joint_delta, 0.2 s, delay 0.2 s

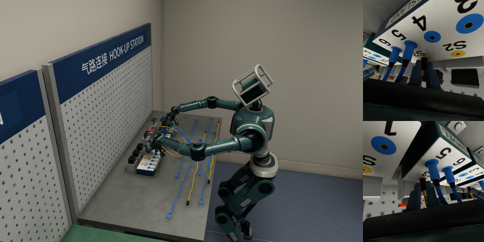R joints 82 31 -91 59 103 -41 -26, 695 -147 71, 49 48 -73, -72 70 -2, 12. L joints 81 28 -89 60 98 -41 -20, 694 115 70, 49 -48 -73, 71 71 0, 12. Torso joints 353. Base. Camera 183 1665 1101, 17 -88 -44, -98 -20 3

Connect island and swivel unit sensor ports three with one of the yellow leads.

R498506503509501505501512 L499505503505502502499512 B500500500
